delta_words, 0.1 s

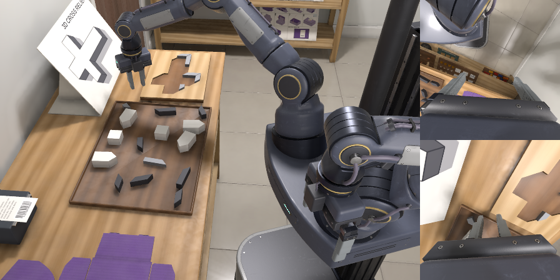R -266 856 1187, 0 100 0, 88 0 47, 29. L 198 633 434, 0 100 0, 26 0 -97, 110. Base. Camera 930, -1 69 72, 100 1 0

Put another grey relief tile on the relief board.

R left 29 down 2 near 39 ccw 5 L right 0 tipaway 0 B500500500
